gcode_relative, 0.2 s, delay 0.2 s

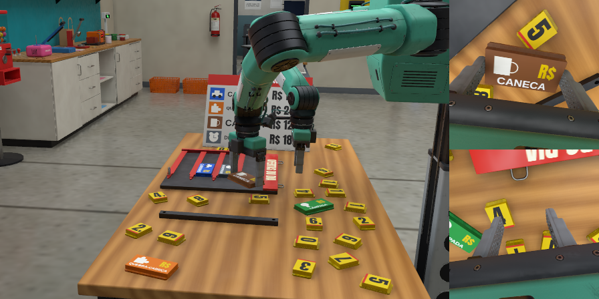R 342 29 937, 2 -1 -100, 7 -100 1, 58. L 488 165 940, 0 0 -100, -71 71 0, 99. Base. Camera 376 1486 1403, 13 -95 -28, -99 -14 1

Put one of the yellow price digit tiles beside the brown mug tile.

T1 G91 G1 X-36.5 Y8.4 Z-3.5
T2 G91 G1 X0.8 Y-24.6 Z-2.4 A0.0 B-0.2 C-12.9 S89.4
